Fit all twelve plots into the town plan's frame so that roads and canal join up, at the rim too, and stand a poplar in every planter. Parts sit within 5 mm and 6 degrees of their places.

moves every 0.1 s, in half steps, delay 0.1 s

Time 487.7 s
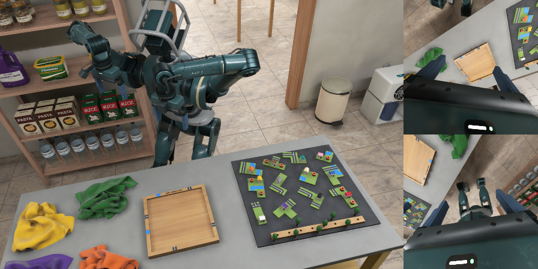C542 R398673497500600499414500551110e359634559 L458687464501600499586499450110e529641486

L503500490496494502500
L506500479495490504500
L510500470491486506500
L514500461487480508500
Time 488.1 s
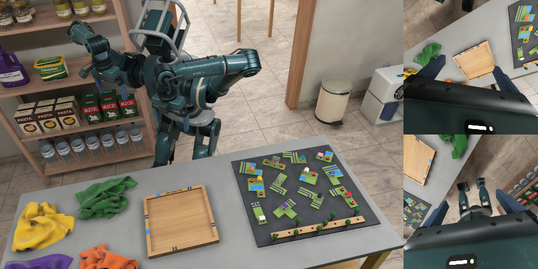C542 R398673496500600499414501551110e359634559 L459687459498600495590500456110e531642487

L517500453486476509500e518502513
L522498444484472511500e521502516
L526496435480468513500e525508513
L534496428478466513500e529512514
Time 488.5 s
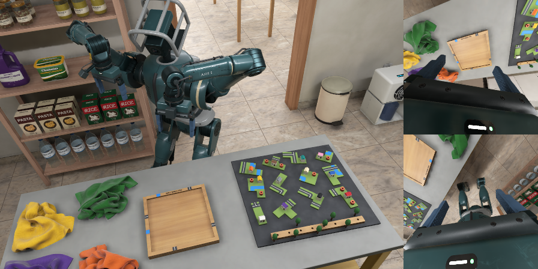C542 R398673497500600499414501551110e359634559 L463686449493598484596503473110e534643489

L544494421475464517500e532514517
L550494415474460518500e534518518
L557494413473458520500e535520516
L566494412472458521500e537524517
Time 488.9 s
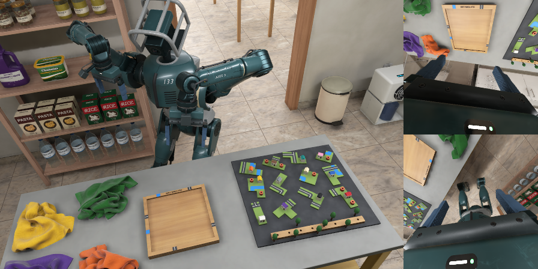C542 R398673497500600499414501551110e359634559 L473685431488592463599513500110e541646492

L574494410470458523500e538528519
L581496411472458524500e538532516
L587500413471460526500e538534516
L588504418469462525500e538538516
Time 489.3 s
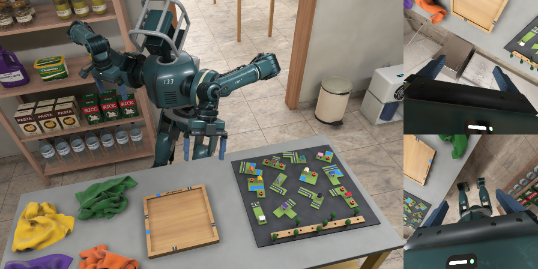C542 R398673497500600499414501551110e359634559 L489684412487580441591534526110e549652495

L586508424469464525500e536542512
L584516428470468527500e534544511
L577522433470474527500e531548508
L567526440471478526500
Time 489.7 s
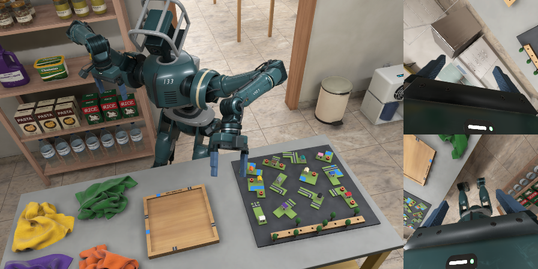C542 R398673497500600499414501551110e359634559 L508686395491562422573558537110e557662498

L556530445470484523500
L540526450469492522500
L526518452466502519500
L509504457460514510500e515556494
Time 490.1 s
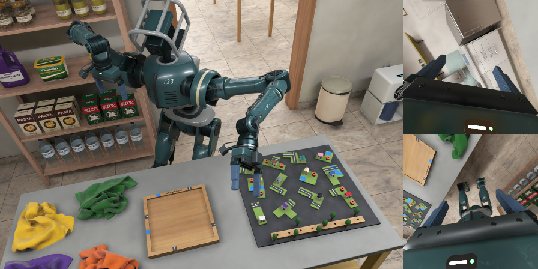C542 R398673496500600499414501551110e359634559 L520692382488536408557579523110e563676498

L492488464457522501500e512556491
L477474473454530491500e507550490
L465470487454536481500
L456474499456540472500
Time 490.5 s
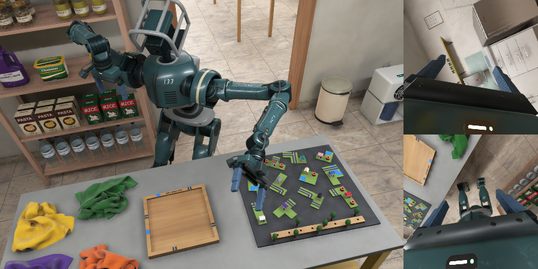C542 R398673496500600499414501551110e359634559 L517688376468506405562577484110e565687496

L447484511459542467500
L440498520463544463500e498534483
L435516527468546459500e494530481
L436536532475546454500e493520480
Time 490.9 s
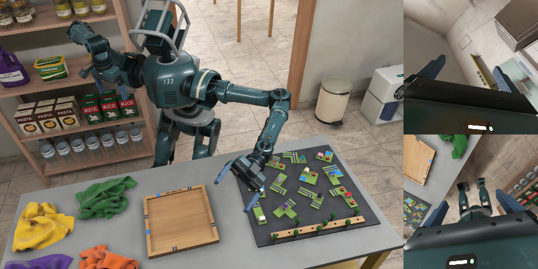C542 R398673497500600499414501551110e359634559 L506687379443494418568552449110e565692494

L443556537480546450500e491516478
L450570540484546448500e490514477
L463580540491544446500e488512479
L477588538495542444500
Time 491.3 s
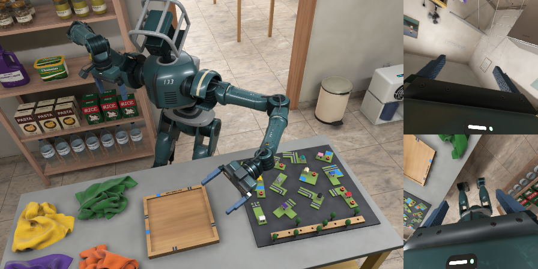C542 R398673496500600499414501551110e360635559 L494699386419512442559518421110e562696490

L493592537499538442500
L509592534503534442500
L526590529506530442500e487500480
L541582525509524442500e489498482
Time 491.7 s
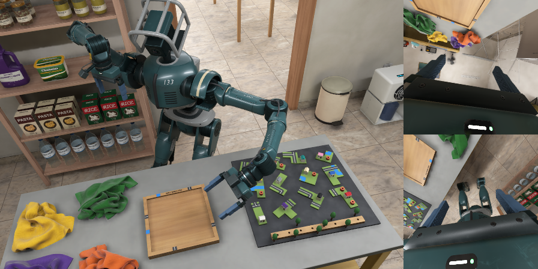C542 R398673497500600499414500551110e360634559 L494722394421552467536496407110e559698484

L553572522510520443500e490500483
Re500502500 L563560519511518446500e489488484
L571548518512514447500e486484485
L588542518514512441500e486480485
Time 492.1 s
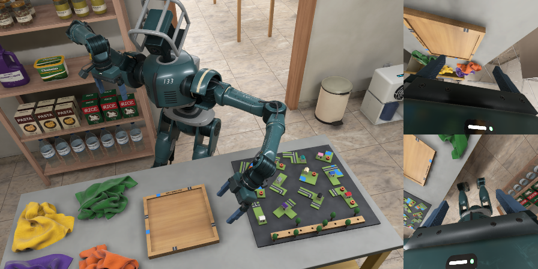C542 R398673496500600499414500551110e359634559 L502733398438575478524492403110e557698482

Re500500500 L603536519517510438500e488478486
L588520516514504448500e489482492
L572508514511500458500
L562502511511500466500
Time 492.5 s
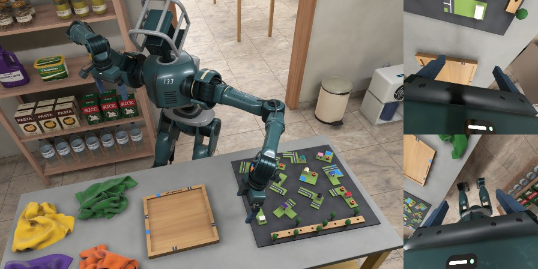C542 R398673496500600499414500551110e359634559 L521740402472595491516495401110e555694479

L557498510510498470500
L548494509509498474500
L540492507506498479500
L531494505505498484500
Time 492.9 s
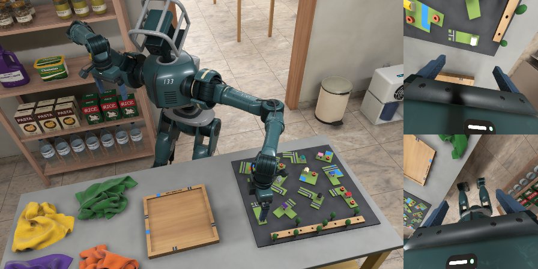C542 R398673496500600499414500551110e359634559 L534739404494600498517499402110e554692478

L524496505504498488500e497490500
L513496502
L504498501500500497500
hold
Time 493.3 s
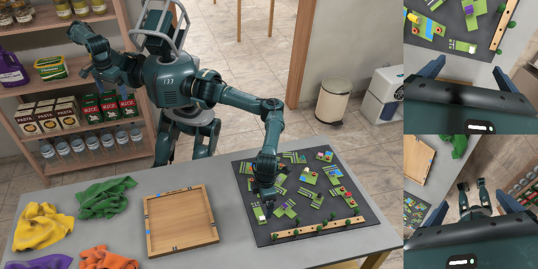C542 R398673497500600499414500551110e359634559 L537738405500600500518500402110e554691478

hold
hold
L500516500502500501460
L500532500502500501460
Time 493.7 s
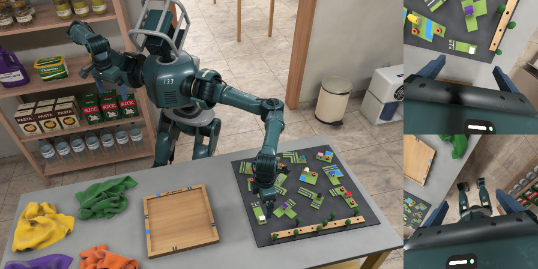C542 R398673497500600499414500551110e359634559 L537740405500600500518500402107e554691478

L500546500500500500460
L499554502500498500460
L499552502500498500460
L500546500500500500460
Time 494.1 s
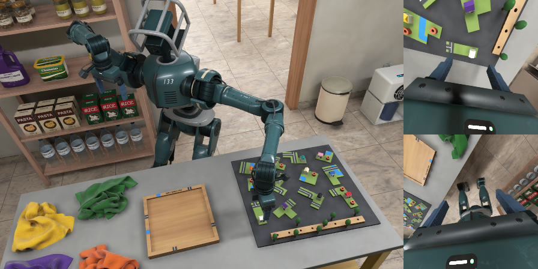C542 R398673497500600499414500551110e359634559 L537749405500600500519500402075e554693478

L500538500500500500460
L500530500500500500460
L500516500500500500468
L500506500
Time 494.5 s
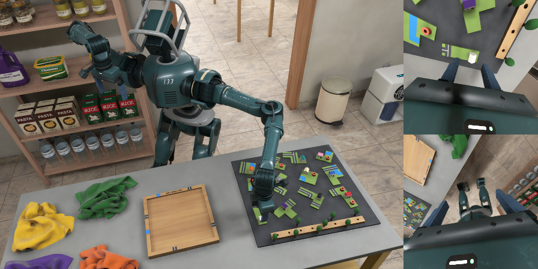C542 R398673496500600499414500551110e359634559 L537757405500600500519500402043e554694477

hold
hold
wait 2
L503504500499500502500
L506508499
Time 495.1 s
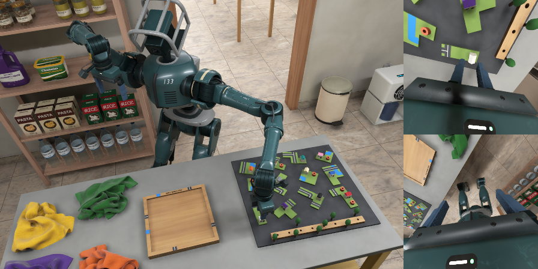C542 R398673496500600499414500551110e359634559 L537757405500600500519500402029e554694477

L506514499499498502500
L501518498499496502500
L501522498
L500524500
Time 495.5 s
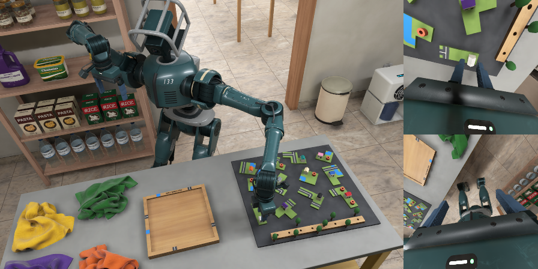C542 R398673496500600499414500551110e359634559 L538760405499600499520500402029e554695478

L500526500
L498524499
L498516499
L500510500
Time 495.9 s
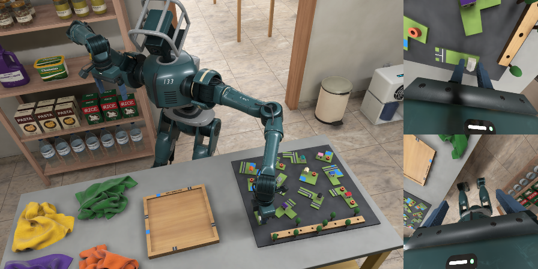C542 R398673496500600499414500551110e359634559 L538765404499600499521500402029e553695477

hold
hold
L500500500500500500472
hold
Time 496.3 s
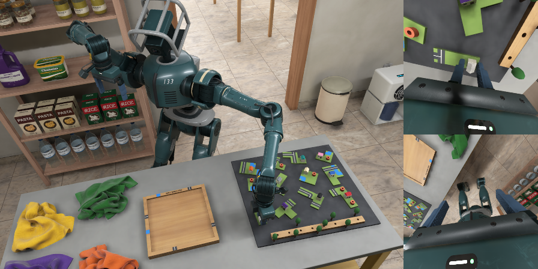C542 R398673496500600499414500551110e359634559 L538767404499600499521499402029e553695476

hold
hold
hold
hold
L500486500
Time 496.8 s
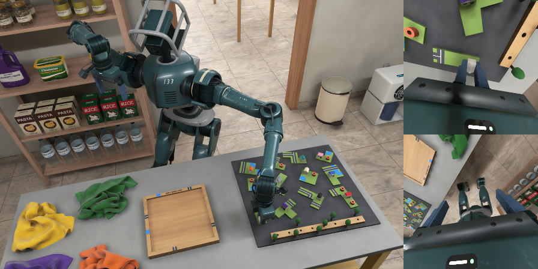C542 R398673497500600499414500551110e359634559 L537767404499600499521499402017e553695476

L500468500
L497448500499502502500
L493438502500508500500
L484444505500518500500
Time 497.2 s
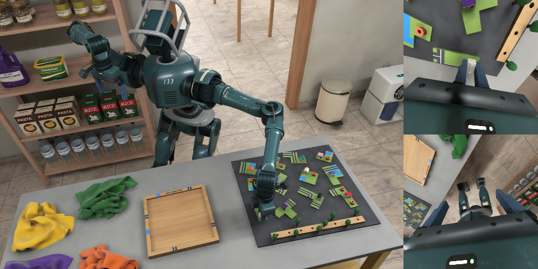C542 R398673496500600499414500551110e359634559 L537758405498600499519499402017e554695478

L476458509500528500500
L472472511500536500500
L470484513500538500500
L468490513502538501500
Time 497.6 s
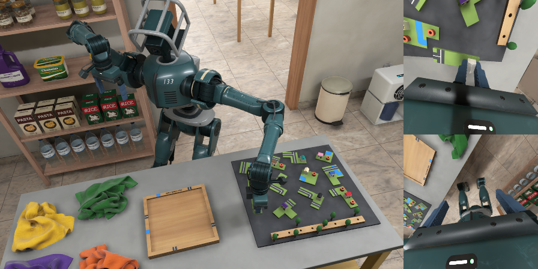C542 R398673496500600499414500551110e359634559 L531750407499600499493498400017e555694479

L468494513500536503500
L468498513500536503500
L469500515500538500500
L468500513500538500500
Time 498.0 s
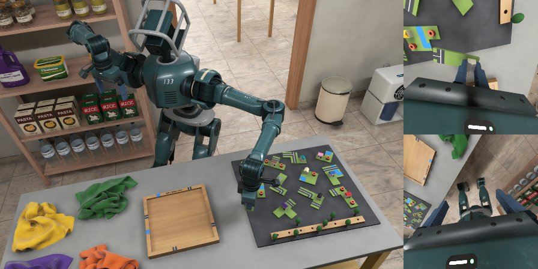C542 R398673496500600499414500551110e359634559 L524749410498600499465498406017e555695479

L469500512502536501500
L470500513500536503500
L469500515499538502500
L469500515500538500500
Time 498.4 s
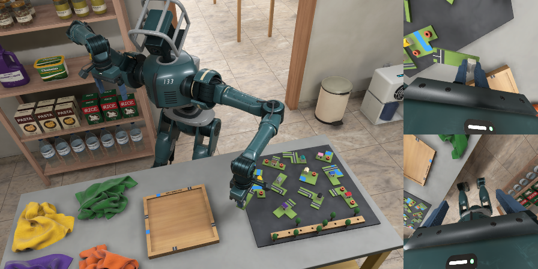C542 R398673496500600499414500551110e359634559 L518749412497600499443498418017e555694479

L468500513500538500500
L468500513502536501500
L468500513502536501500
L468500513499538502500
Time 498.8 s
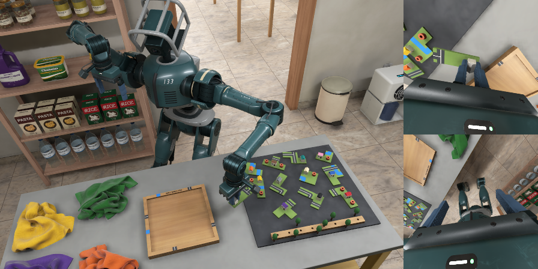C542 R398673496500600499414500551110e359634559 L510749416498600500420498440017e554694477

L469500515499538502500
L469498515500536500500e494492495
L468498513500536500500e492490491
L469500512500536500500e490492490
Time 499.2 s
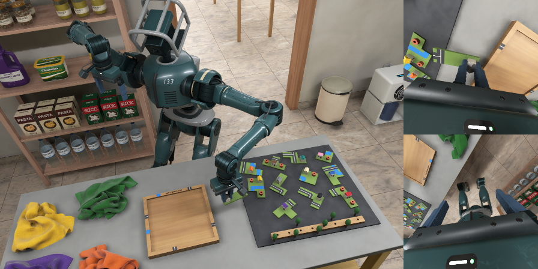C542 R398673496500600499414500551110e359634559 L503749419498600500406498465017e553693476

L470502513500536500500e490494490
L468500513499538502500e492496491
L469500515500538503500e490496490
L469500515502536501500e488494489
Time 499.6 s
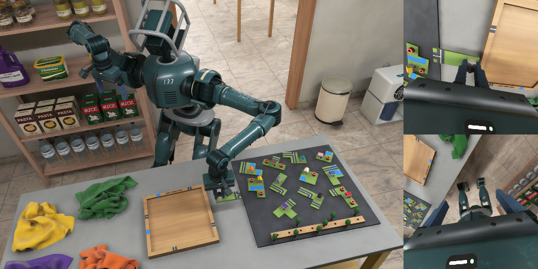C542 R398673496500600499414500551110e359634559 L496749421498600500401498489017e551692475

L469500512500536500500e488494489
L469498512500538500500e487494488
L469498515500538500500e488494489
L469500515499536502500e487490490
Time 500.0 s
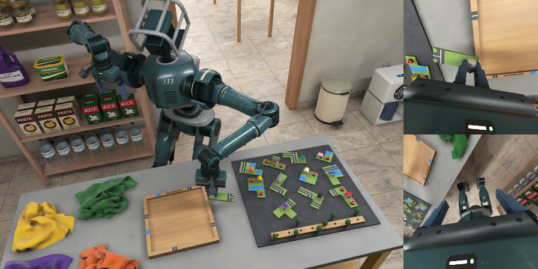C542 R398673496500600499414500551110e359634559 L489749425498600500402498522017e548690472

L469502512499536502500e486490489
L469498512500538500500
L469500515500536500500
L469500515500536500500
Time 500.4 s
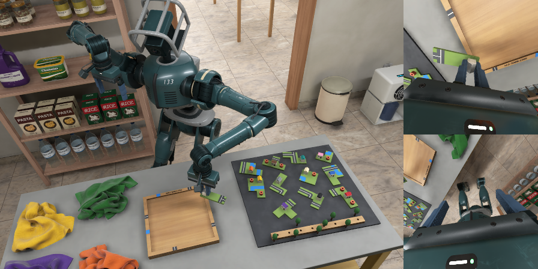C542 R398673496500600499414501551110e359634559 L482749427498600500411498545017e546689470

L469500512500538500500
L469500512500538500500
L469500515500536500500
L469500515500536500500
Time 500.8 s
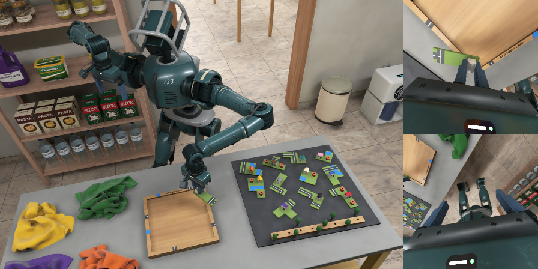C542 R398673496500600499414500551110e359634559 L475749430499600500427499568017e542687467

L469500512500536500500
L469500512499538502500
L469500512499538502500
L469500512500536500500
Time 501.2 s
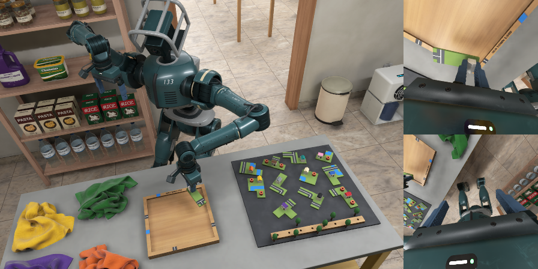C542 R398673496500600499414500551110e359634559 L468749433498600499449500586017e538686464

L470502513500534500500
L469506515500530500500e477490488
L470512513500526500500
L476524509500518500500
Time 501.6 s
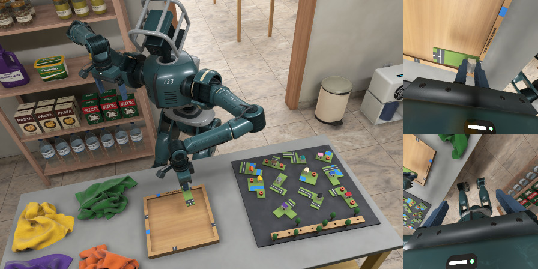C542 R398673497500600499414500551110e359634559 L461750436499600499474501597017e532685461

L482538507500512500500
L492538504
L497528500
L500516500
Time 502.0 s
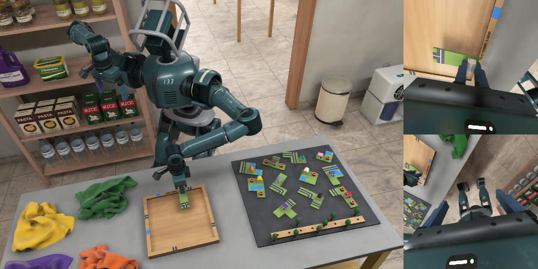C542 R398673496500600499414500551110e359634559 L458757437499600499479501598017e529686459

hold
hold
hold
L499508502497500500500
L498516503
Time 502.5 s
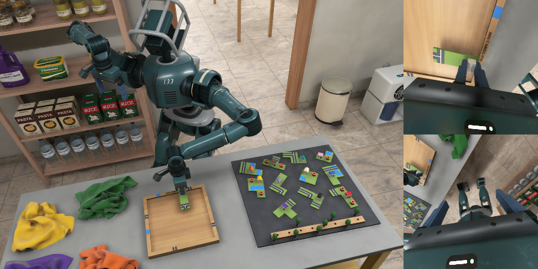C542 R398673496500600499414500551110e359634559 L458758437499600499479501598017e529687459

L500518503499500502500
L500516500
L500512500
L499510502
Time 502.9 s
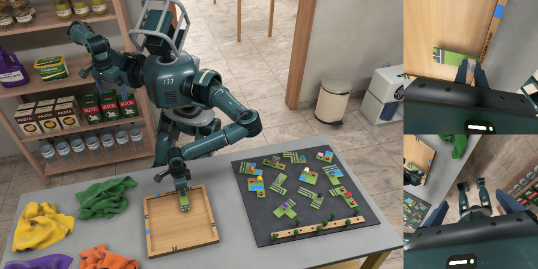C542 R398673496500600499414500551110e359634559 L458762437498600498479502598017e529688459

L499508502
L500506503
hold
L500502500
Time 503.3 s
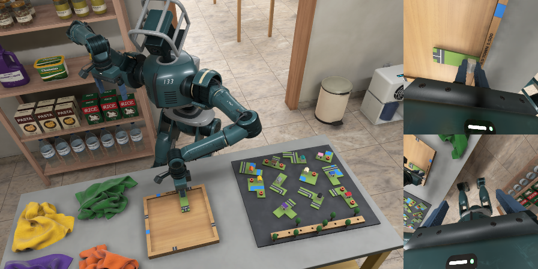C542 R398673496500600499414500551110e359634559 L458764438498600498479502598017e529689458

hold
hold
L500500500500500500510
L500500500500500500508
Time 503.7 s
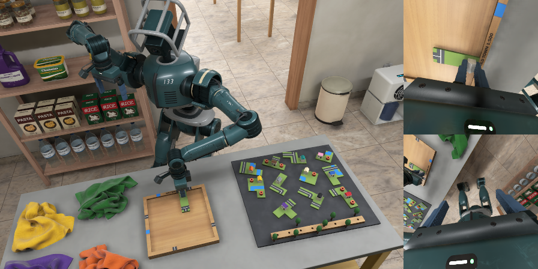C542 R398673496500600499414500551110e359634559 L458764438498600498479502598017e529689458

hold
hold
L500496500
L500482500
L502466501500500500507
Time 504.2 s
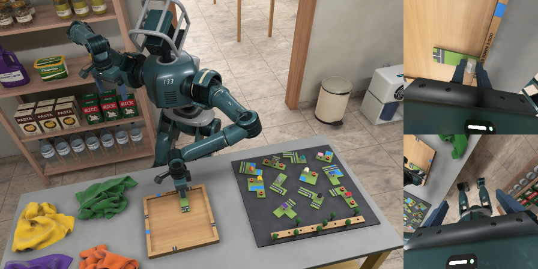C542 R398673496500600499414500551110e359634559 L458764438498600498479502598025e529689458

L514452505500502500500
L529446511500504500500e536484522
L560462523501508498500e558498536
L588484533501514498500e584516555
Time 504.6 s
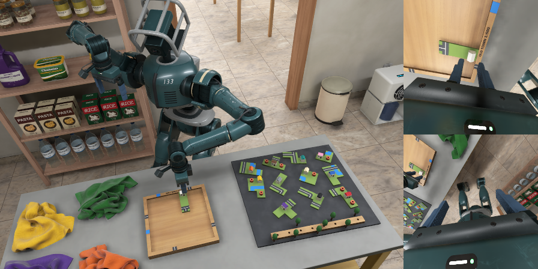C542 R398673496500600499414501551110e359634559 L463753440498600497482502598032e537687464

L600496537500518500500
L601498538503518500500
L603500539503518500500
L604500538501520498500
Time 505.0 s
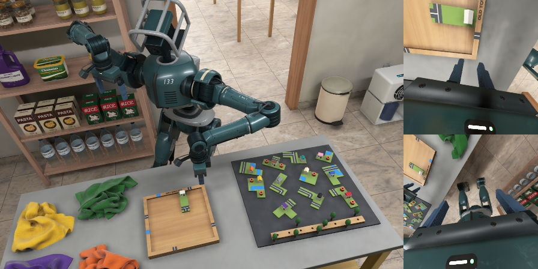C542 R398673496500600499414501551110e359634559 L485752448498600498494502600032e557696481

L603500536501518498500
L601502538501518498500
L601502538501518498500e538562613
L601500535501518498500e528550613
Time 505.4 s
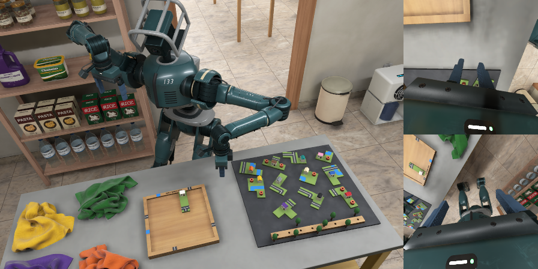C542 R398673496500600499414501551110e359634559 L505752455499600498506502600032e567705499

L595502533502518501500e520516607
L587504530501514498500e517478595
L574514525501512498500e510472577
L556524519501510498500e505488561
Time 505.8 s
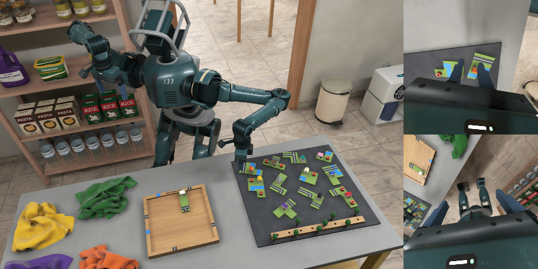C542 R398673497500600499414501551110e359634559 L526752463499600498519502598032e571710523

L533532512
L516534505
L506522502500500500500
hold
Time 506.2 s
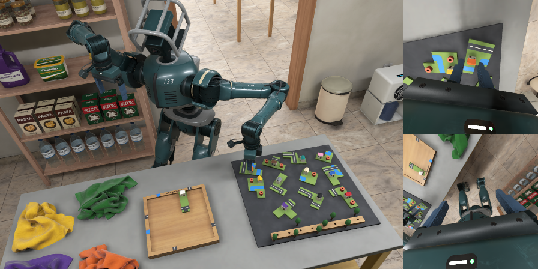C542 R398673496500600499414501551110e359634559 L535759466500600498523502597032e572708532

hold
hold
L503510500
L504520501
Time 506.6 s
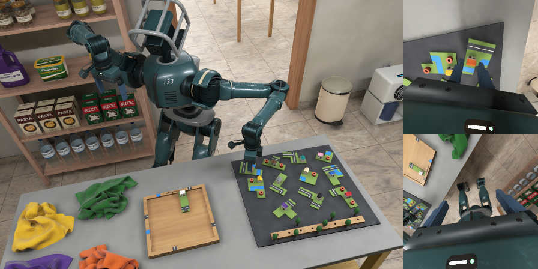C542 R398673497500600499414500551110e359634559 L535760466500600498523502597032e572708532

L503524502498500499500
L502524501
L500522500
L500516500
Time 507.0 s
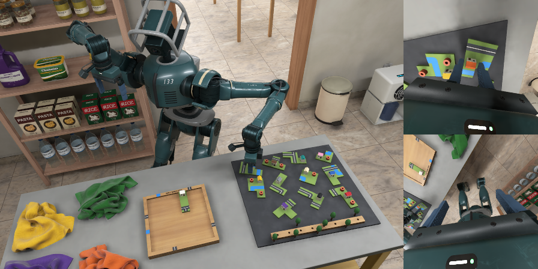C542 R398673497500600499414500551110e359634559 L536764466500600497523503597032e572708533

hold
hold
L500500500500500500468
hold
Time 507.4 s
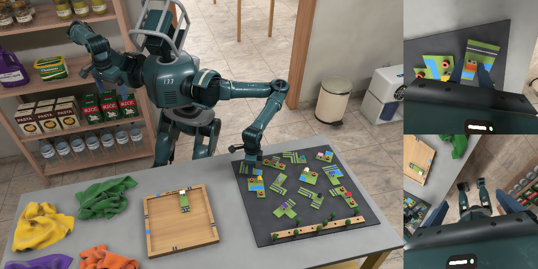C542 R398673497500600499414500551110e359634559 L536766466500600497523503597032e572707533

hold
hold
hold
hold
L500486500e499508502
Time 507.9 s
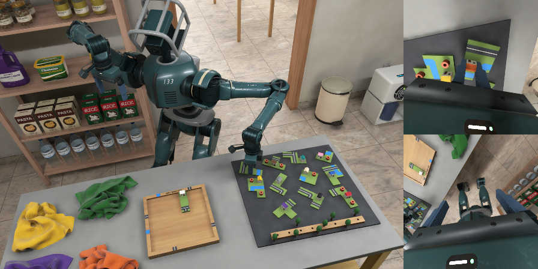C542 R398673496500600499414500551110e359634559 L536766466500600497523503597021e572707533

L498468499
L498450499
L494440495
L473438483500508500500e501496458
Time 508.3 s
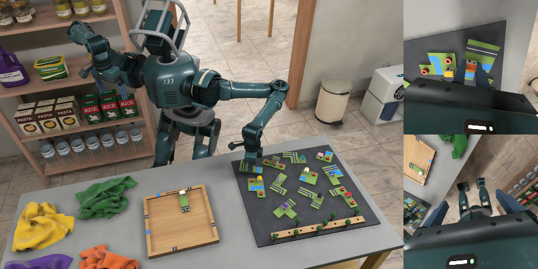C542 R398673496500600499414500551110e359634559 L535760466500600497523503597021e572708533

L448446469501516498500e500494426
L427466458501522498500e496486402
L414486451500526500500e485480389
L411498449500528500500
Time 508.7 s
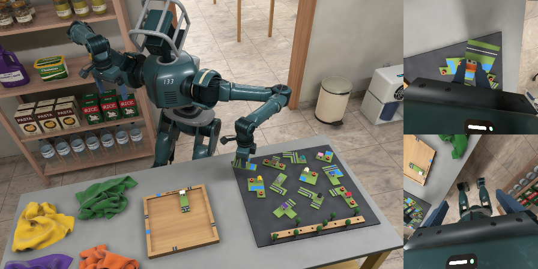C542 R398673496500600499414500551110e359634559 L522749458500600498536502593021e570705512

L409500448499530502500
L411500449499530502500
L411500449500528500500
L409500448500528500500
